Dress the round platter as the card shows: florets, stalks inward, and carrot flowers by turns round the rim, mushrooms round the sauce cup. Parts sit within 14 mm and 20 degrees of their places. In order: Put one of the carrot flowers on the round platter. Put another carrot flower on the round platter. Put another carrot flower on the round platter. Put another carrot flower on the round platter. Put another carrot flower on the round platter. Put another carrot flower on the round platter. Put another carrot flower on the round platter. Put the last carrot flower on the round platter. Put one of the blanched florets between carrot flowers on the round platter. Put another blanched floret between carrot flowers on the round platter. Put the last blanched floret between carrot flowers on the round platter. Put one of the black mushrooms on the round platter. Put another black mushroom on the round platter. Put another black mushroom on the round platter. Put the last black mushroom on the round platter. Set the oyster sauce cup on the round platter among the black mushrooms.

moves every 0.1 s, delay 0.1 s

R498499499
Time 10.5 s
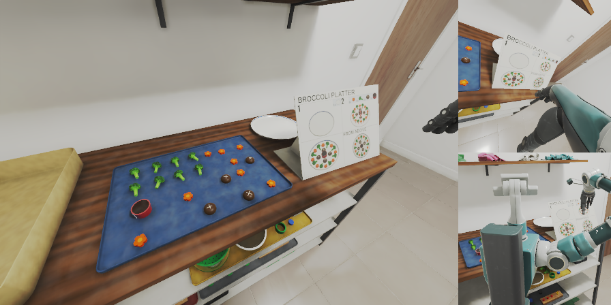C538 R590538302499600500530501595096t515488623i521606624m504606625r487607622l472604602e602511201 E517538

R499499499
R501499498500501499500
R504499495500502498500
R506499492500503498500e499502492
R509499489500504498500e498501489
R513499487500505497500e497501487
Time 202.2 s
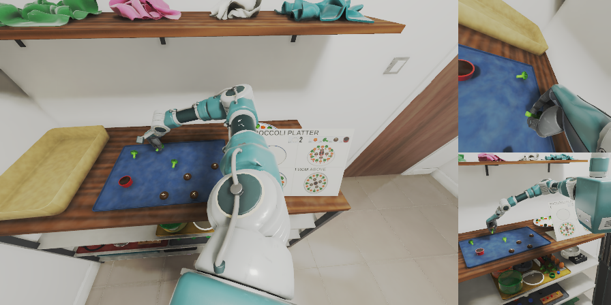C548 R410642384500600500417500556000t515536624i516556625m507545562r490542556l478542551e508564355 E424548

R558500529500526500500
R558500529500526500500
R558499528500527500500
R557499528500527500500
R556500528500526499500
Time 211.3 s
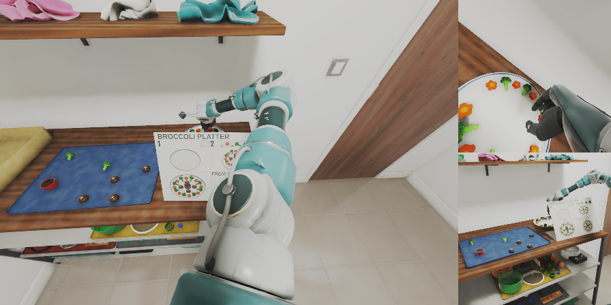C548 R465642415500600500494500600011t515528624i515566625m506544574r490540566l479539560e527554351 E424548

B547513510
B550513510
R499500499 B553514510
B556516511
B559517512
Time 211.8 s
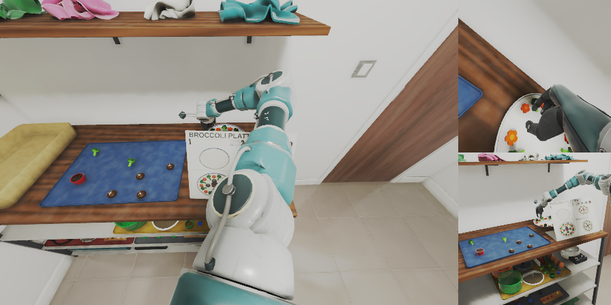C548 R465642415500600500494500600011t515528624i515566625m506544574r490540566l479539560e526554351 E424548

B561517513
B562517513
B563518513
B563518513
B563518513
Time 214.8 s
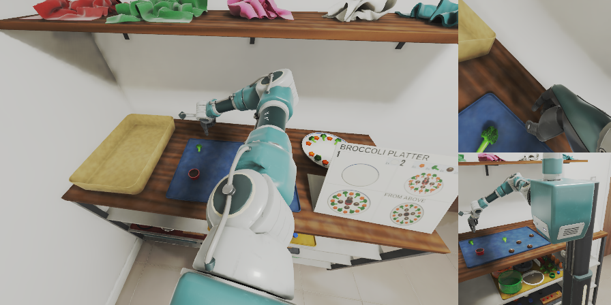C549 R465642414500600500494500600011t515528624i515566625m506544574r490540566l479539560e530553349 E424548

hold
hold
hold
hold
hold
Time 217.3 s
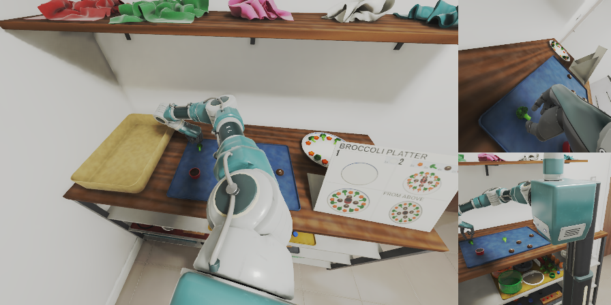C548 R452647398500600500600500508011t515528624i515566625m506544574r490540566l479539560e493572353 E424548

R500501498500501500500
R501500498
hold
hold
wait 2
R503501498500499500500t500498500i500502500
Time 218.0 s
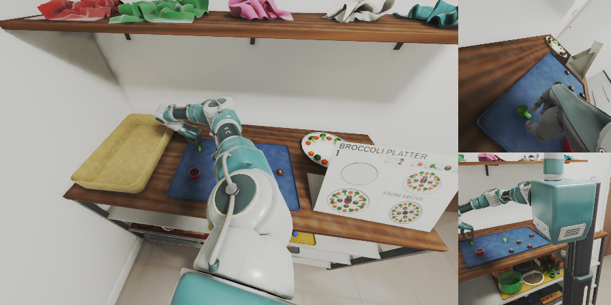C548 R452648397500600500600500504011t515528624i515566625m506544574r490540566l479539560e492573352 E424548

R506503498500498500500
R508508497500497500500
R509513497500497500500
R507516498
R504517498500499500500
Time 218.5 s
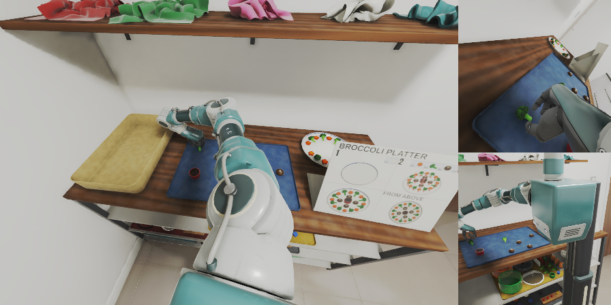C548 R455653397500600500600500508014t515526624i515567625m506544575r490540566l479539560e494574352 E424548

R501515498
R501510498
R501505499
hold
hold
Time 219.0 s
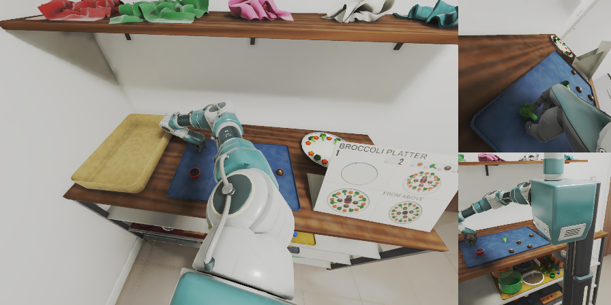C548 R455658397500600500600500508014t515526624i515567625m506544575r490540566l479539560e493577352 E424548

Rt500503500i500499500
Rt500505500i500496500
hold
Rt501505500i500496500
Rt500505500i500496500
R502501498t500505500i500496500
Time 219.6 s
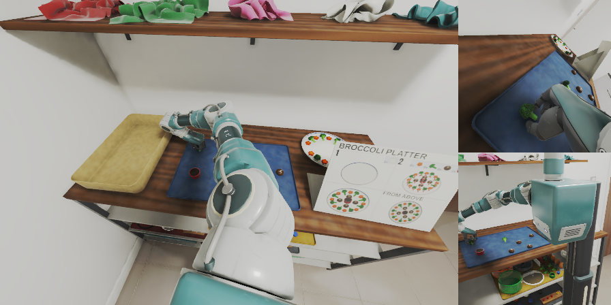C548 R455658397500600500600500508010t515529625i515563625m506544575r490540566l479539560e493577352 E424548

Rt500506500i500495500
Rt500507499i500495500
Rt500507499i500495500
Rt500507499i500495500
Rt500502500i500498500
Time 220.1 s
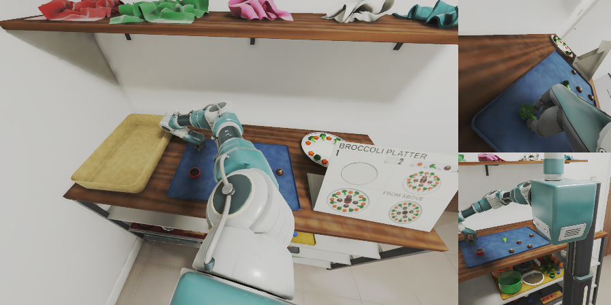C548 R455658397500600500600500508001t515534625i516556626m506544575r490540566l479539560e493577352 E424548

Rt501505498i501496498m500500499r500500499l500500499
Rt501509497i501493497m500500497r500500497l500500497
Rt502512496i502490496l501500497
Rm500500497r500500497
Rm500500497r500500497l501501498
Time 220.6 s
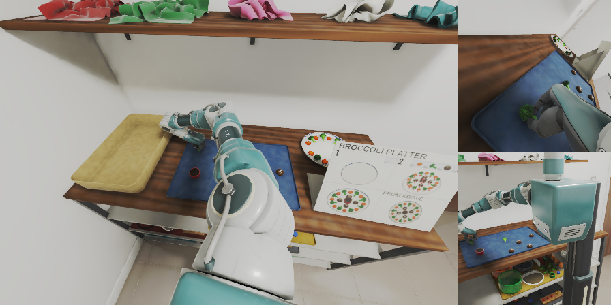C548 R455658397500600500600500508000t515535624i516555625m506544572r490540563l479539557e493577352 E424548

R501500499m500500497l501500498
R501494499m500500497r500500497l500500498
R501486498m500500497r500500497l500500498
R502474498
R502466499500498500500m500500497r500501497l500501498
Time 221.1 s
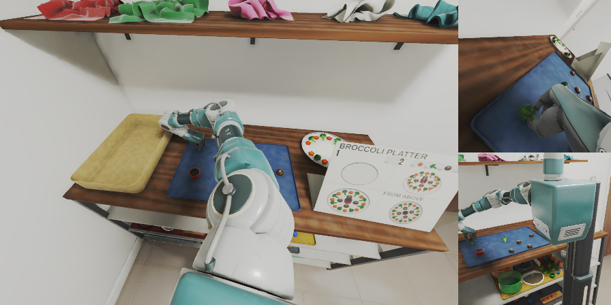C548 R455653397500600500600500508000t515535624i517555625m506544567r490540559l479540554e495574352 E424548

R504460501500494500500
R507460504500489500500m500500497l500501498
R511463508500483500500
R514470511500478500500m500501498r500501499l500501499
R516481513500475500500
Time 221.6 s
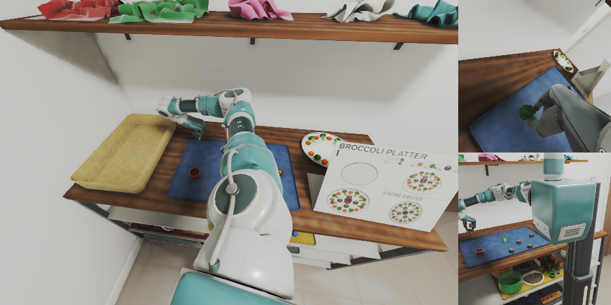C548 R459634401500600500595500532000t515535624i517555625m507545564r490541557l478541552e507565355 E424548

R516490513500473500500
R514496512500475500500r499502499
R512498509500480500500
R509499506500486500500
R506500503500492500500
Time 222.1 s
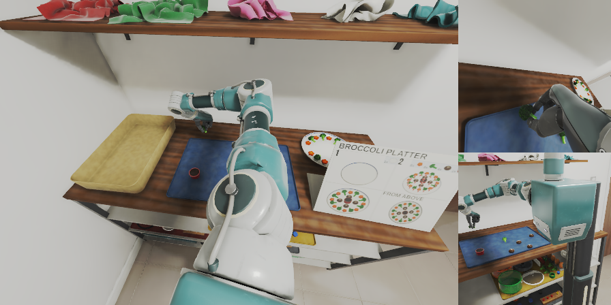C548 R465631406500600500576500565000t515535624i517555625m507545563r490543556l478542551e517560354 E424548

hold
R501499499501499500500
R501499499
hold
hold
hold
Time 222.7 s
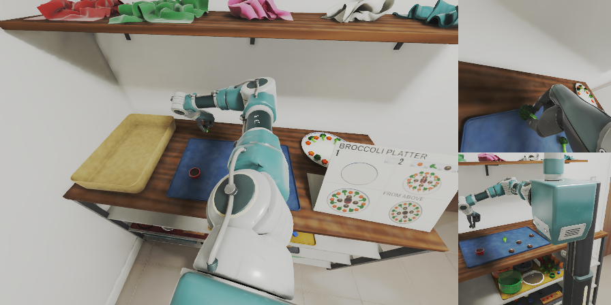C548 R466631407500600500573500568000t515535624i517555625m507545563r489543556l478542551e520559353 E424548

B498500500
B494500500
B487499500
B479498500
B471497500
B465496500
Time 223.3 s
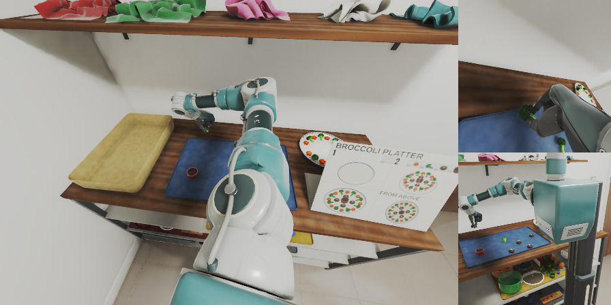C548 R467631407500600500573500568000t515535624i517555625m507545563r489543556l478542551e521559353 E424548

B459495499
B454495499
B448495500
B444494500
B440493500
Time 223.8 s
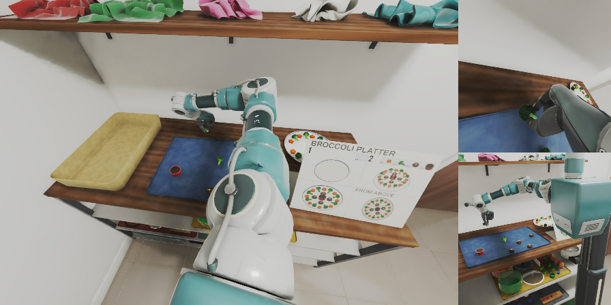C548 R466631407500600500573500568000t515535624i517555625m507545563r489543556l478542551e524559353 E424548

B437493500
Rt503511497 B434493500
B432493500
B431493500
B431493500
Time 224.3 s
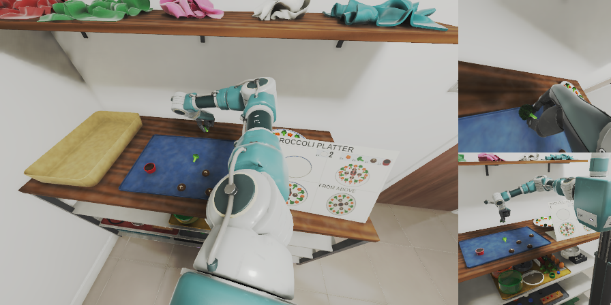C548 R466631407500600500573500568000t516535624i517556625m507545563r489543556l478542551e523559353 E424548

B431493499
B433493499
B435493500
B438493500
B441494500
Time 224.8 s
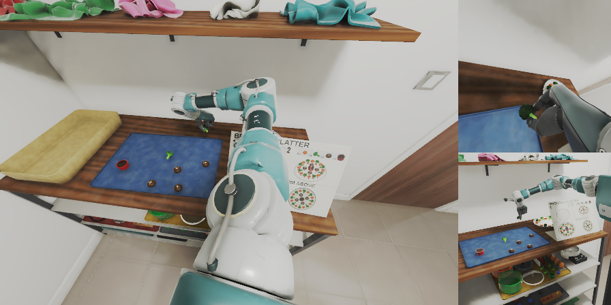C548 R466631407500600500573500568000t516535624i517556625m507545563r489543556l478542551e519559354 E424548

B445494500
B450495500
B456495500
B462496500
B468497500
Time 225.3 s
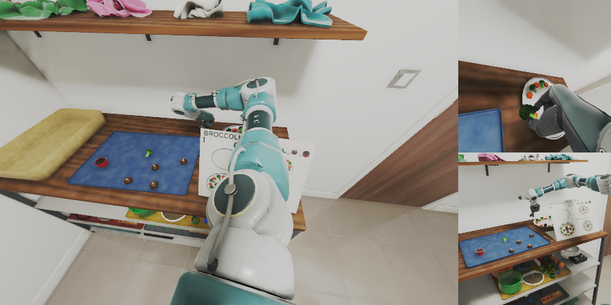C548 R465631407500600500573500568000t516535624i517556625m507545563r489543556l478542551e519559354 E424548

B474498500
B481498500
B489499500
hold
hold
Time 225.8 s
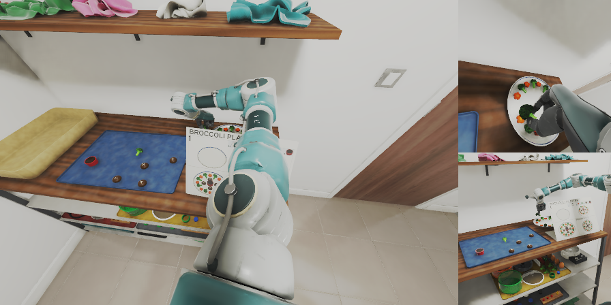C548 R465631407500600500573500568000t516535624i517556625m507545563r489543556l478542551e519559354 E424548

B500500500
R501499500500498500500
R504499502500495500500
R507499505500490500500
R508499507500484500500
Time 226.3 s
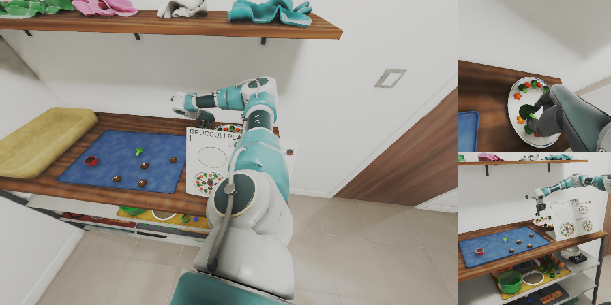C548 R467631408500600500569500572000t516535624i517556625m507545563r489543556l478542551e522558353 E424548

R510500510500479500500
R512502513500475500500
R513508514500474500500
R512515513500475501500
R510523510500479501500
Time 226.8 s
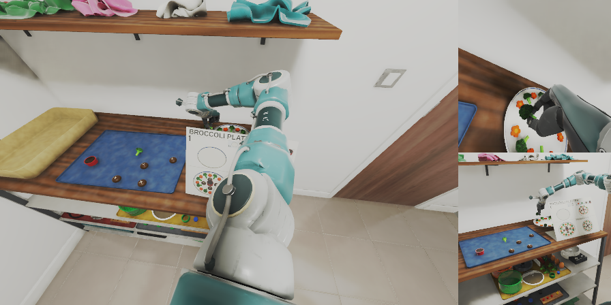C548 R471633414501600500539500592000t516535624i517556625m507545563r489543556l478542551e529554351 E424548

R508528507500484500500
R505531504501490500500
R503531502501494500500
R501529500
R501526499
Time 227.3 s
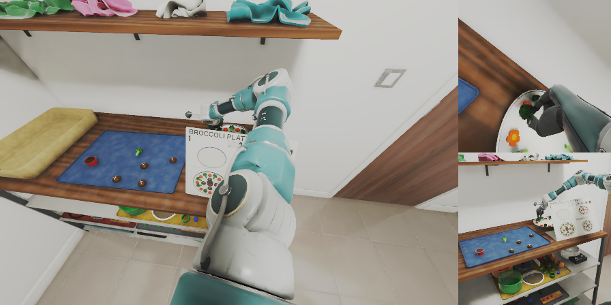C548 R474648418501600500514500599000t516535624i517556625m507545563r489543556l478542551e528554351 E424548

R500519499
R500512499
R500505498
R501501498
hold
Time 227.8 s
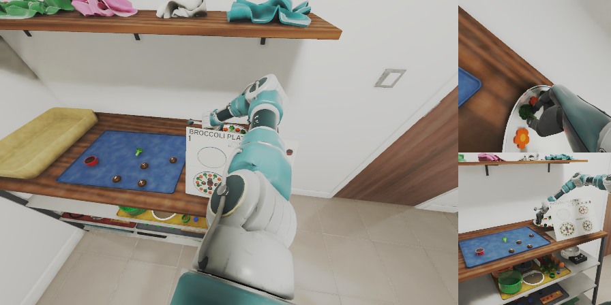C548 R474657419500600500514500599000t516536624i517556625m507545563r489543556l478542551e524558353 E424548

hold
Rt501505498i501495498
R501500498t499500500i500499500
Rt500499500i500501500
R501499499t500498500i500502500
Ri500503500
R500497498t500497500i499503500
R500493498t500493500i499508500m500498503r500499504l501498502
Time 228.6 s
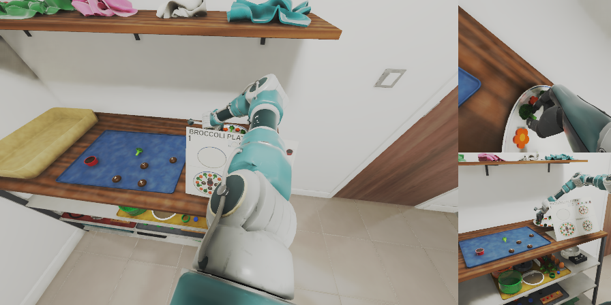C548 R474657419500600500514500599003t516534624i517558625m507545563r489543556l478542551e524558353 E424548

R500487498t500495500i499507500m500499503l500499503
R500479498i499505500m500499507r500498507l501498506
R497472497500498500500i499501500
R488465495499495499500r500501503l500500503
R478461492499491497500m500500502r500500502l500500502
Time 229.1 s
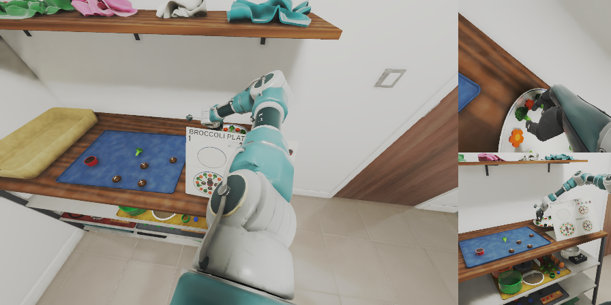C548 R474649418500600500513500599011t515528624i515566625m507544569r490541563l479539557e528555351 E424548

R464459488500487496500m500500502r500500502l500500502
R453460485500482495500m500500502
R443462482500478494500m500500502
R439465481501476493500m500500502r500499501
R436472479502475493500m499500502
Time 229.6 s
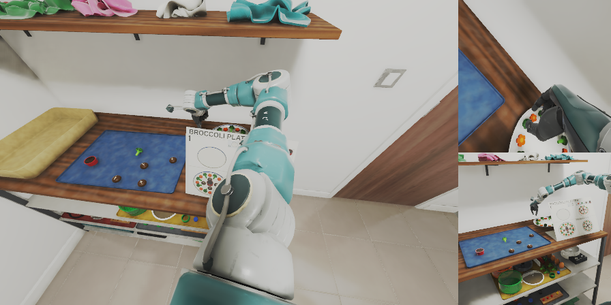C548 R451626412509600502482500598011t515528624i515565625m507543572r490541565l478539559e524556353 E424548

R436480479502475493500
R437489479503475493500e459517505
R437495479504476493500e456514502
R438497479505475494500
R438500479505475495500
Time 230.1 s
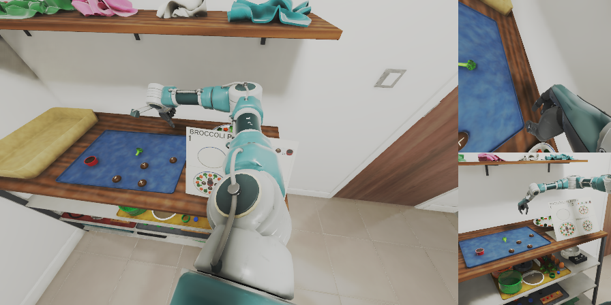C548 R421619403519598512444501583011t515528624i515565625m506543574r490540566l478539559e507563355 E424548

R439502479506475496500
R439506479506476496500
R442513479506476496500
R446520481506478497500
R457527485506482499500e465513486
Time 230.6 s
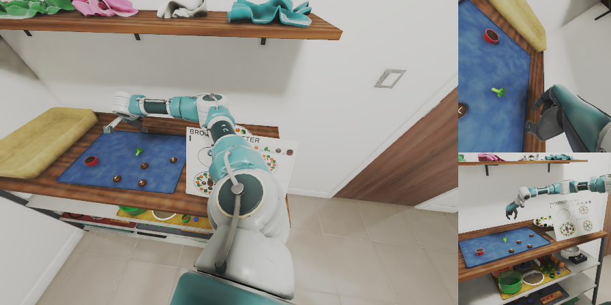C548 R389622393518594529414501551011t515528624i515565625m506543574r490540566l478539559e483570351 E424548

R468531488505486499500e472513486
R481533492503491500500e480515488
R491534495501495500500e485515490
R498531498501498501500e491514492
R500527499e492511493
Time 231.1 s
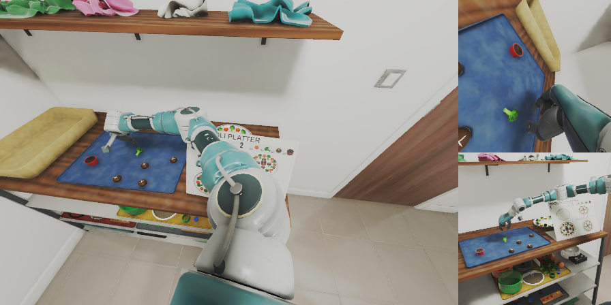C548 R373640388513591538405501530011t515528624i515565625m506543574r490540566l478539559e469578344 E424548

R502519499e493509495
R501512498
R501505498
hold
hold
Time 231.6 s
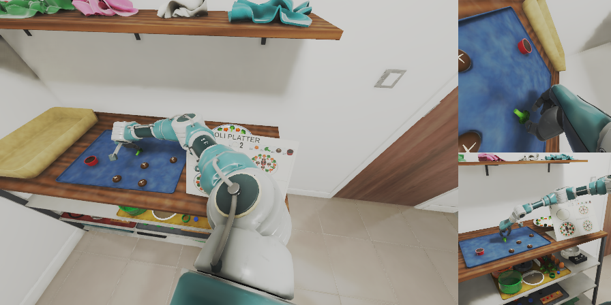C548 R373648388512591539405500530011t515528624i515565625m506543574r490540566l478539559e468581343 E424548

R502499499
hold
hold
hold
R502499498
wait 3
R500504499t500498500i500502500
R499509499
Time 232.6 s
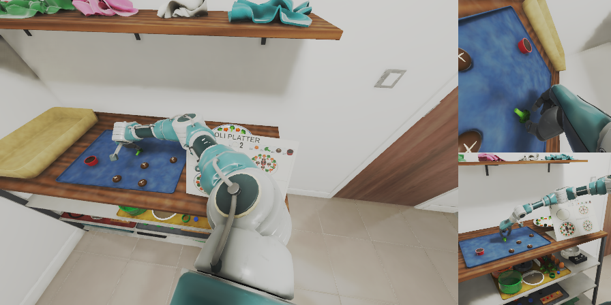C548 R373648388512591539405500530011t515528624i515565625m506543574r490540566l478539559e468581343 E424548

R498513498500501500500i500502500
R497513498
R498512498
R500511499
R501510499
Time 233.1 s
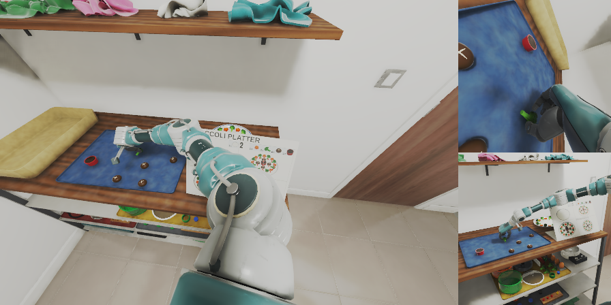C548 R372655389513591538405500531014t515526624i515567625m506543574r490540566l478539559e465584340 E424548

R502508498
hold
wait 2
Rt500502500i500498500
Rt500504500i500496500
hold
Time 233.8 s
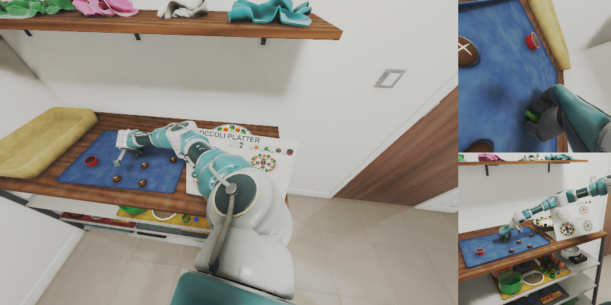C548 R371658389512591539405500531013t515527624i515567625m506543574r490540566l478539559e463586339 E424548

Rt500504500i500495500
Rt500503500i501494500
Rt500503500i501494500
Rt500503500i501493499
Rt500503500i501492499
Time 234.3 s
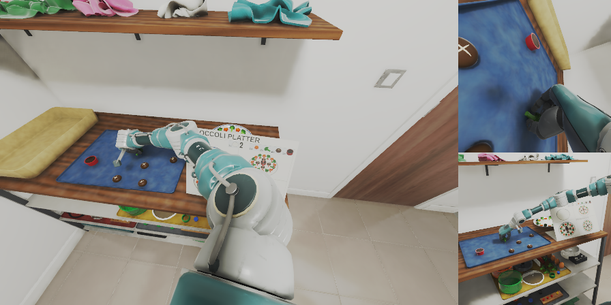C548 R371658389512591539405500531007t515532624i515564626m506543574r490540566l478539559e463586339 E424548

Rt500503500
Rt500503500i501494500
Rt500504500i501494500
Rt500501500i500497499
Rt500504498i501494497m500500499r500500499
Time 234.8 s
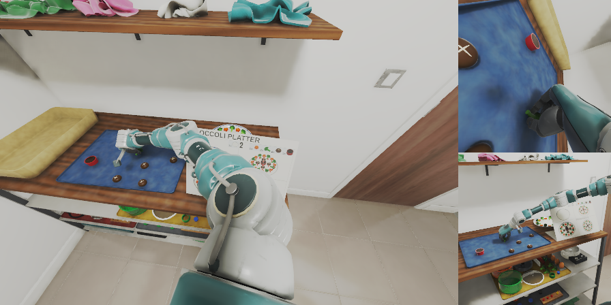C548 R371658389512591539405499531001t515535624i516558626m506543574r490540566l478539559e463586339 E424548

Rt501509497i502490496m501500497r500500497l501500498
Rt501511496i502488495
Ri502489496m500500497r500500497l501501497
Rm500500497r500500497
R502496499m500500497l501500498
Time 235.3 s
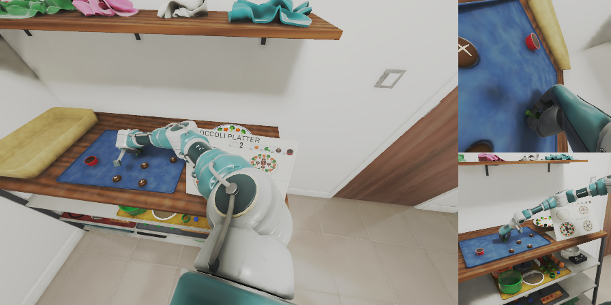C548 R371658389512591539405500531000t515536624i516556625m507544571r490540563l479540557e463586339 E424548

R503490499m500500497r500500497l500500498
R503480499500501500500t501508498i501491497m500500497l500500498
R505472500500502500500t501504499i501494498m500500497r500501497l500500498
R514465504500506500500t501503499i501496499l500501498
R524461509500510500500t501504499r500502499l500501499
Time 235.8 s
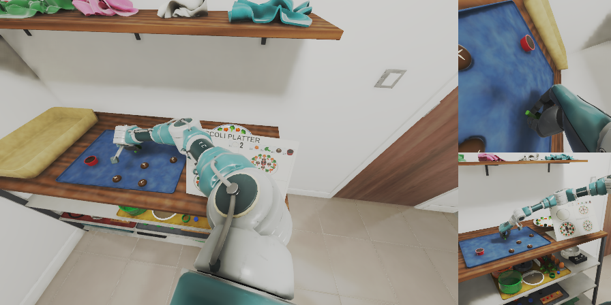C548 R373650389513591538406500533000t515535624i516556625m506544566r490540559l479540553e468581343 E424548

R537458516500515500500t501505499
R547458521500520500500t501506498i501494498e532480517
R556460525500524500500t501507498i501492498m500501499e533478516
R562463527499527500500t501508498i501491497r500501499l500500499
R564468526499528500500t501509497i501490496m500501498r500501498
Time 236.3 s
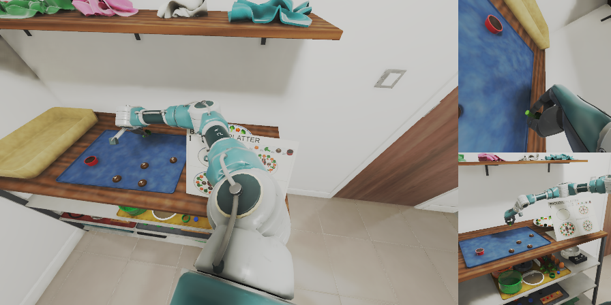C548 R396629400525591532422499562000t515536624i517556626m507544565r490542558l478541553e486571352 E424548

R564474524499528499500t501511497i501489496
R564483521500529499500i501490496l500501499
R564491518500529499500t502511497m500500499
R563497514500528499500
R563499510500528500500
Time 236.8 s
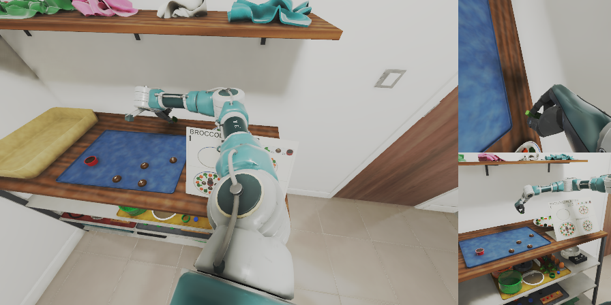C548 R426619410536592518457500590000t515536624i516556625m507545563r490543556l478542551e499566354 E424548

R563500506500528500500
R563500503499528499500
R562502499499528499500
R561504495500528500500
R561510491500528500500
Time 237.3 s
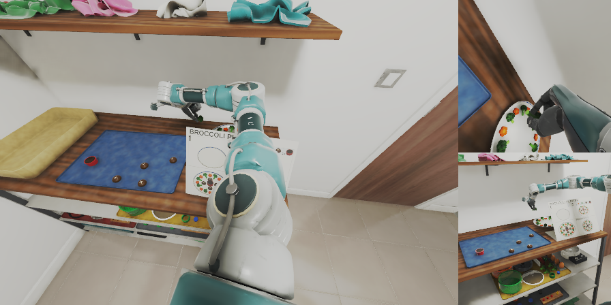C548 R458619413540591497506500600000t515536624i516556625m507545563r490543556l478542551e513562354 E424548

R561516488500529500500
R560522485499529499500
R560526483499528499500
R557530482500526500500
R553532481500524500500e514495497
